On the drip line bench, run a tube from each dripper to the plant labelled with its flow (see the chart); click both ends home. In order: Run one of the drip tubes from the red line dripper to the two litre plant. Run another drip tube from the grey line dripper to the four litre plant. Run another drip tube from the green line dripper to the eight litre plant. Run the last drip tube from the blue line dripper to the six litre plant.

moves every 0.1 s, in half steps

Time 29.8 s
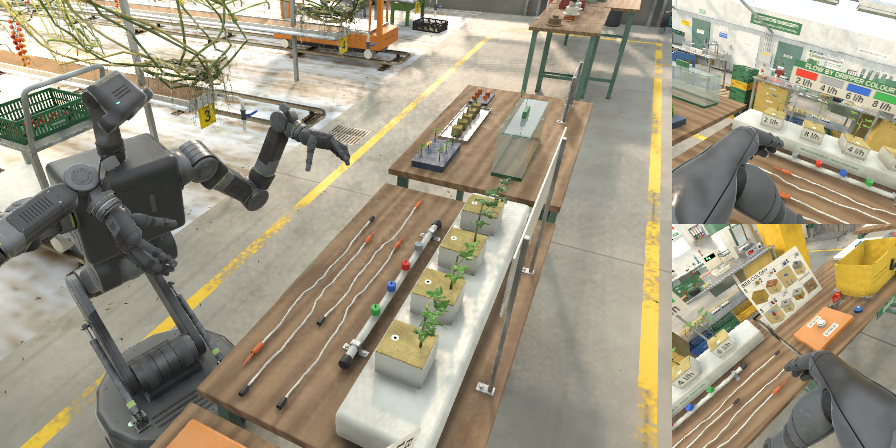C534 R410662473577557530518526405096t515488623i521606624m504606625r487607622l472604602e323647423 L492674591519555418402520490096t515512623i521394624m504394625r487393622l472396602e424723632

R499498497 L499498497
R498494499 L498494499
R496482499e504498501 L498482499e499486502
R496468501e505492504 L497466501e497470503
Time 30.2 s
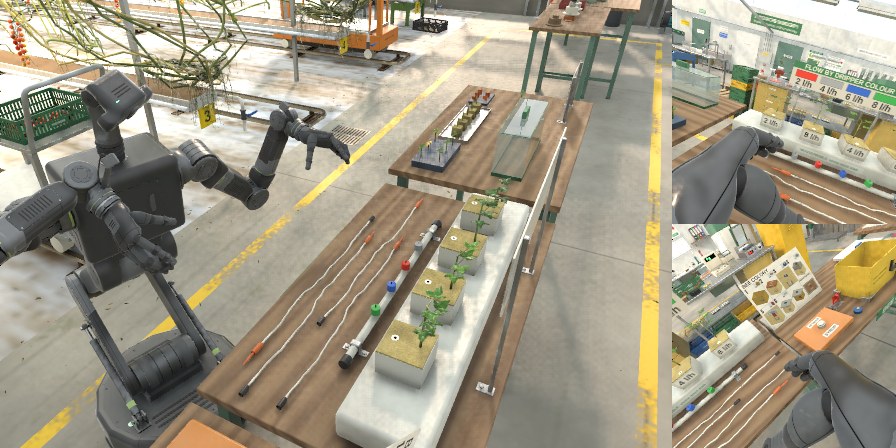C534 R410659473577557530518526405096t515488623i521606624m504606625r487607622l472604602e323646423 L492672591519554418402520490096t515512623i521394624m504394625r487393622l472396602e424722632

R496454501499500497500e499478508 L496454501e492456504
R497446501e497468509 L496446501501500498500e495448507
R498438499e499462510 L496436499e503444510
R499444497e497462509 L499442497e504446508
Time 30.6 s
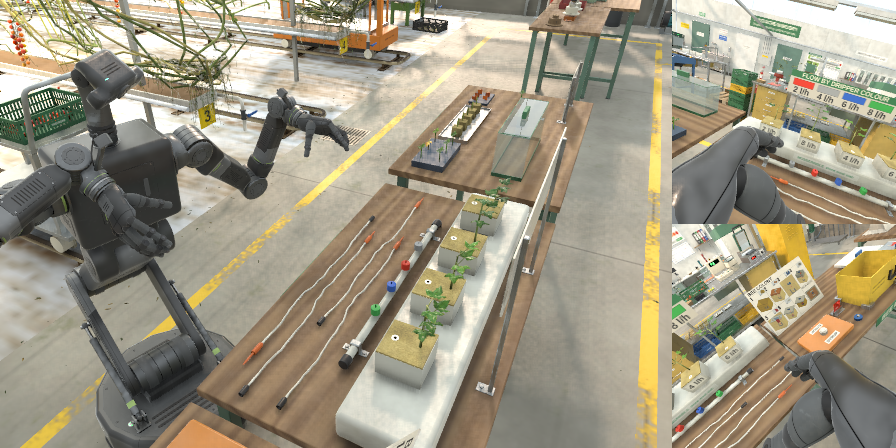C534 R409648474577556530518525405096t515488623i521606624m504606625r487607622l472604602e323641425 L492661592520554418403521490096t515512623i521394624m504394625r487393622l472396602e424712633

R499452496e495462509 L501450496e500450506
R499456496e493464508 L501456496e497456503
R499456496e495466509 L499454497e497456503
R499456497e495464507 L499454497e497456501
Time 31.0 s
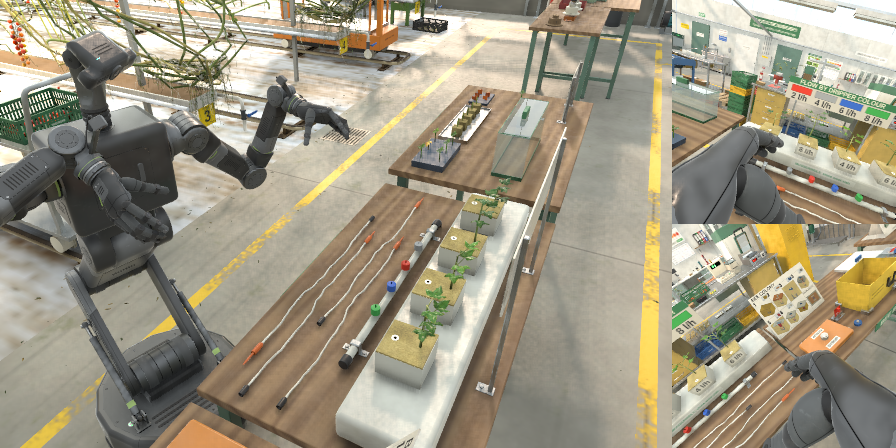C534 R409639474577556530518525405096t515488623i521606624m504606625r487607622l472604602e322633426 L492652592520554418403521490096t515512623i521394624m504394625r487393622l472396602e424703634

R501458498e495464507 L499454497e497456501
R501456496e497462508 L501454496e499454502
R499456496e498464506 L499454496e499454502
R499458496502500501500e498466506 L499456496e497456501
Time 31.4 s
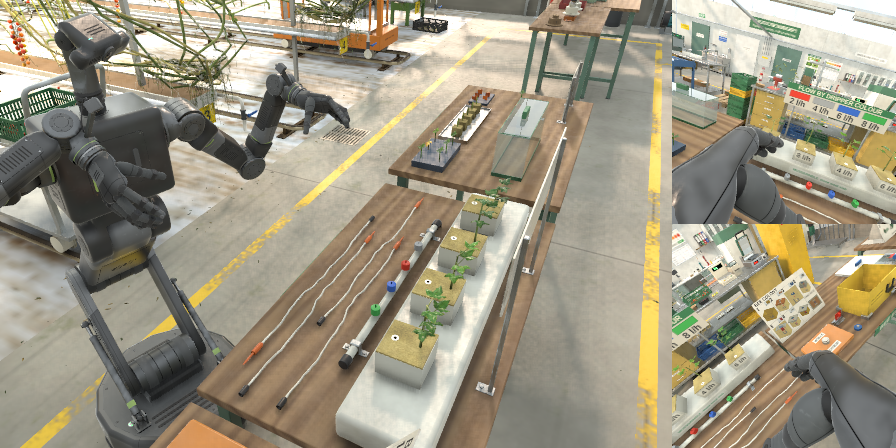C534 R409631474577556530518525405096t515488623i521606624m504606625r487607622l472604602e321626428 L492643592520554418403521490096t515512623i521394624m504394625r487393622l472396602e424694635

R499460496e498468506 L499458496e498456499
R501464496e501468504 L501462496e496460499
R501474496e499476504 L501472496499500502500e491466495
R501488496e501490503 Le493480495
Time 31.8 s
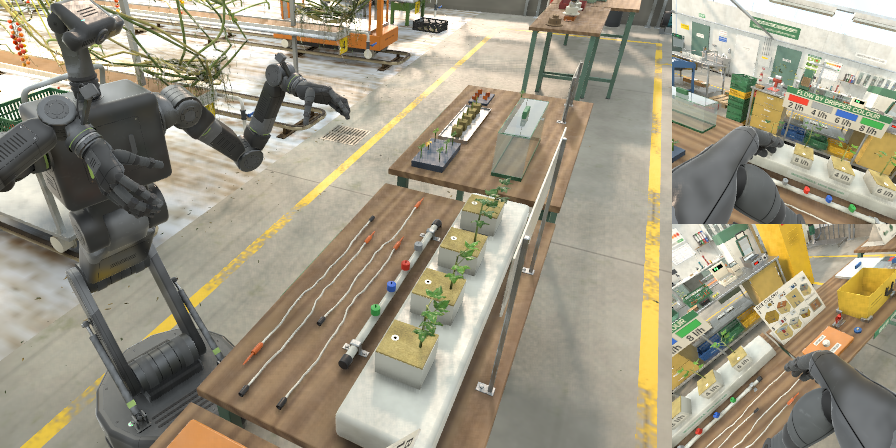C534 R410624474577557530518526405096t515488623i521606624m504606625r487607622l472604602e321620429 L492637591519554418403520490096t515512623i521394624m504394625r487393622l472396602e423686634

Re500500500 L499494497
hold
hold
hold
hold
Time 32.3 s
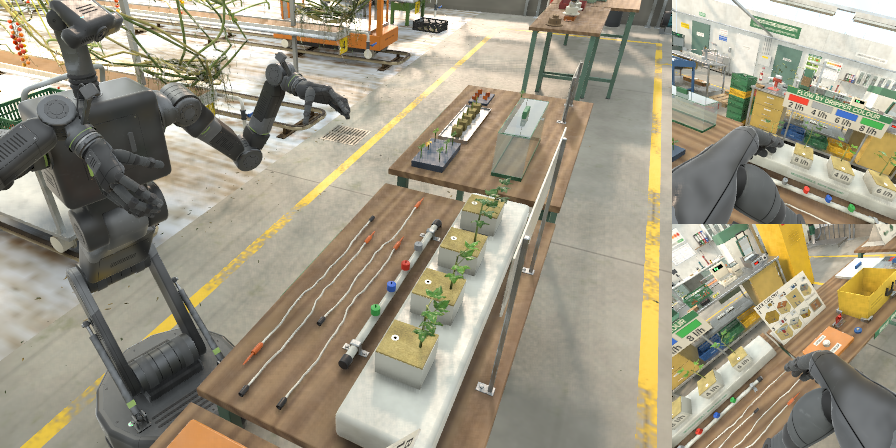C534 R410625474577556530518526405096t515488623i521606624m504606625r487607622l472604602e321620429 L492637591519554418402520490096t515512623i521394624m504394625r487393622l472396602e422685634

B501502501
B503508506
B507517513
R506498500499500502500 L506500500502500501500 B512528520
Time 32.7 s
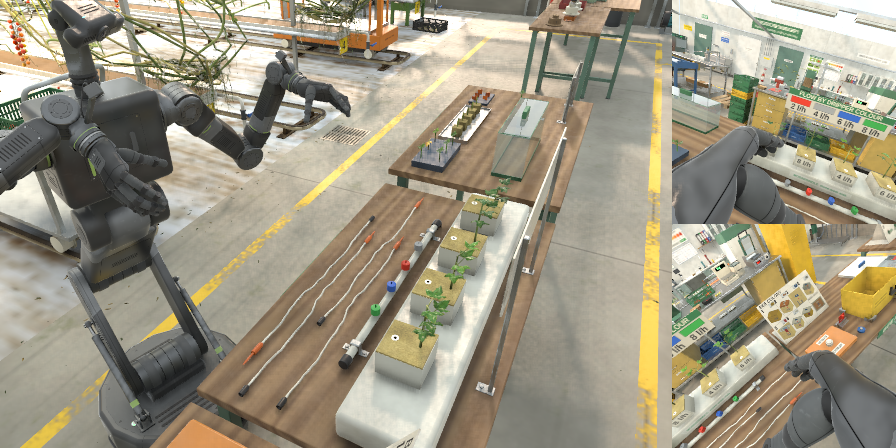C534 R413624475577556532520526405096t515488623i521606624m504606625r487607622l472604602e326620430 L493636595521554419403520488096t515512623i521394624m504394625r487393622l472396602e424685637

B516538526
R511500504 L512506502 B519547532
B521552536
B522555539
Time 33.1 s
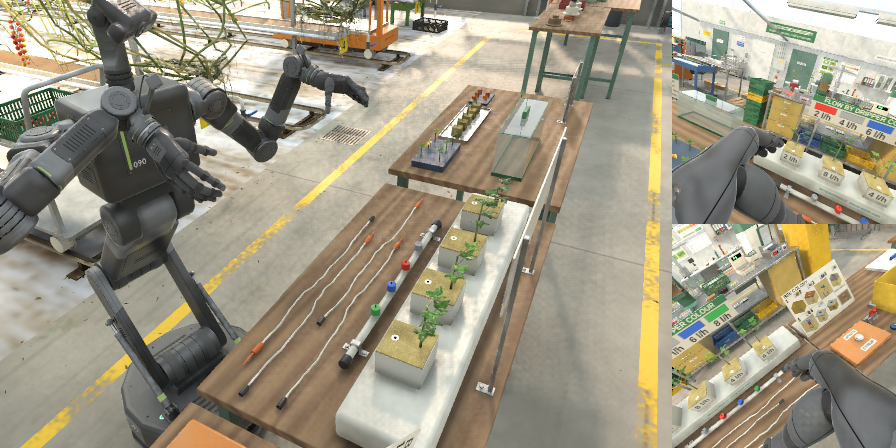C534 R440625490573557538529526408096t515488623i521606624m504606625r487607622l472604602e357620436 L510637616528555421404520480096t515512623i521394624m504394625r487393622l472396602e435685651

B522557541
B522557540
B521555538
B520551536
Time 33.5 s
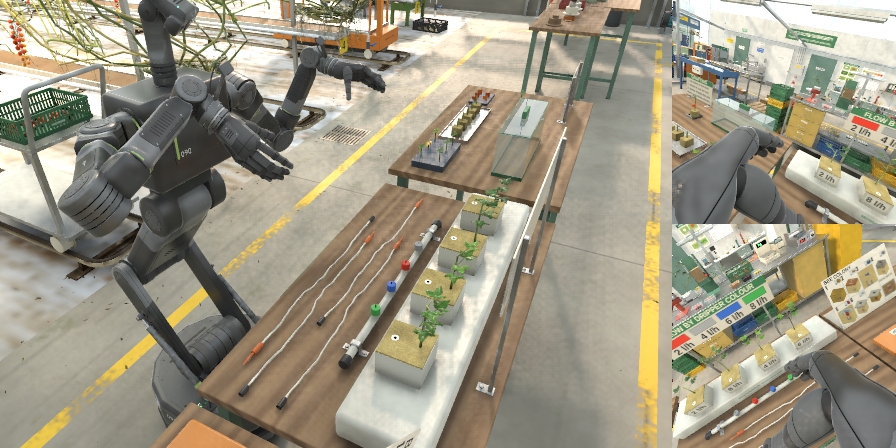C534 R471624513568557547539526412096t515488623i521606624m504606625r487607622l472604602e395620449 L525637646537555425407520468096t515512623i521394624m504394625r487393622l472396602e447685672

B518544532
B515536526
B511528519
B507517512
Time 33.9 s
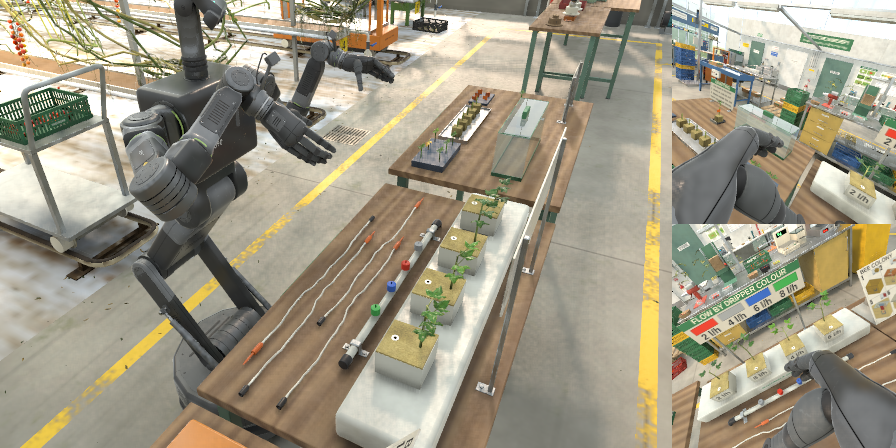C534 R491625530563557552546526415096t515488623i521606624m504606625r487607622l472604602e419620459 L533637667543555428410520461096t515512623i521394624m504394625r487393622l472396602e453685686

B503507505
hold
hold
hold
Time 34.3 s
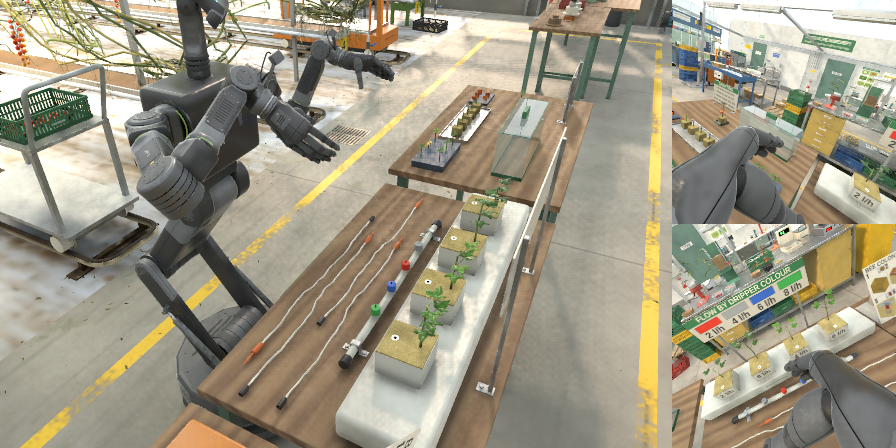C534 R492624531563557553547526416096t515488623i521606624m504606625r487607622l472604602e421620460 L533636669544555429411520460096t515512623i521394624m504394625r487393622l472396602e454685688

hold
hold
hold
hold
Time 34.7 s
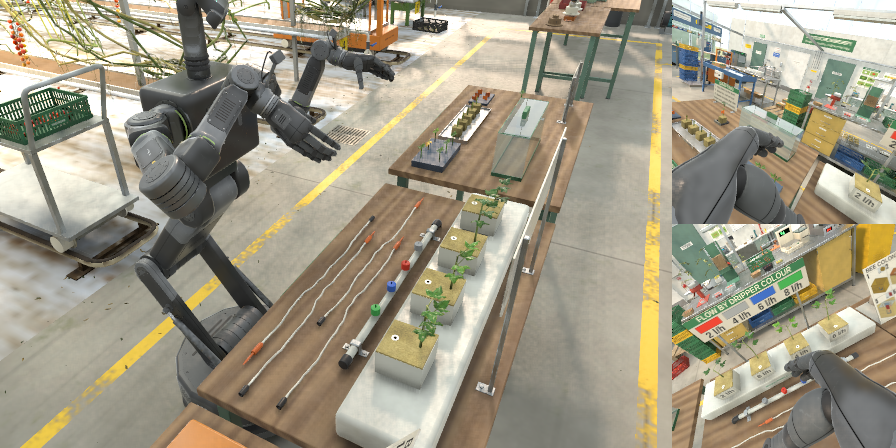C534 R492624532563557552547525416096t515488623i521606624m504606625r487607622l472604602e422620461 L534637670544555429411520460096t515512623i521394624m504394625r487393622l472396602e454685688

hold
hold
L501498498i499500500m500507500r500502500
Li497500500m500533494r500520501l501508504
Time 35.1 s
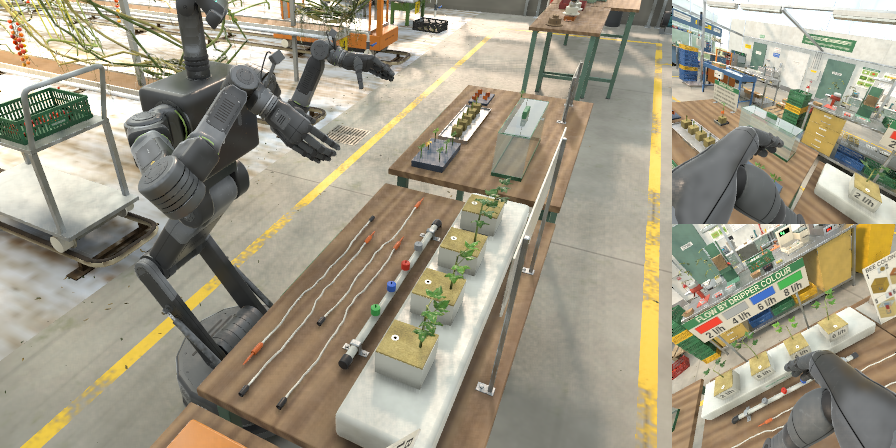C534 R492624531563557553547525416096t515488623i521606624m504606625r487607622l472604602e422620461 L533637669544555429411520460096t515512623i521394624m504395625r487393622l472396602e454685688

Li495500500m501556473r501552487l503537506
Li495500500m502552456r502563458l507561486
Lm502530460r502544447l507556457
Lm501509477r502516459l505528452
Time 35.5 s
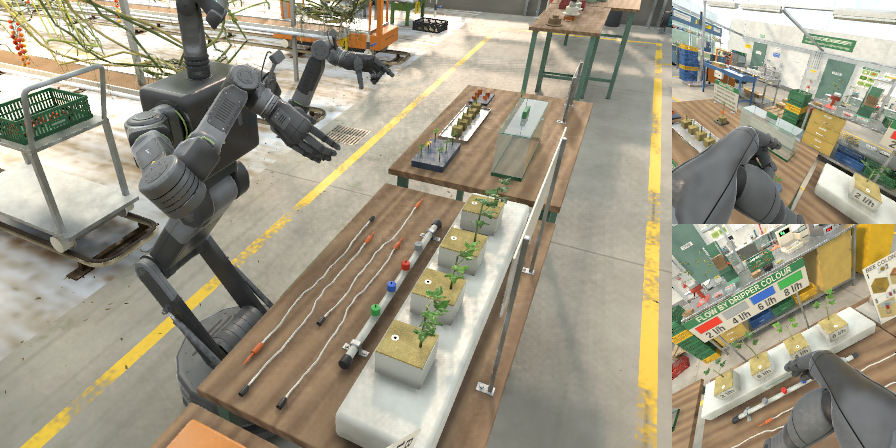C534 R492624531563557553547525416096t515488623i521606624m504606625r487607622l472604602e422620461 L533637669544555429411520460072t515512623i516395624m506455586r489459585l478456591e454685688

Lm501503491r501502485l501504470
Lm500500494r500500498l500499493
Lm500500496r500500498l500500498
Lr500500498l500500498
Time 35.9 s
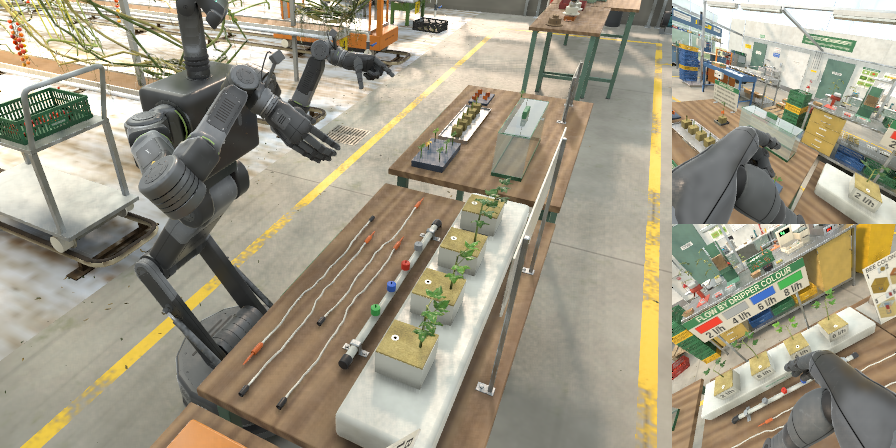C534 R492624531563557553547525416096t515488623i521606624m504606625r487607622l472604602e422620461 L533637669544555429411520460072t515512623i515395624m506456575r490460570l479461562e454685688

Lr500500498l500500498
Lr500500498
hold
Ri499500500m500493500r500499500
Ri497500500m500467494r500480501l501492504
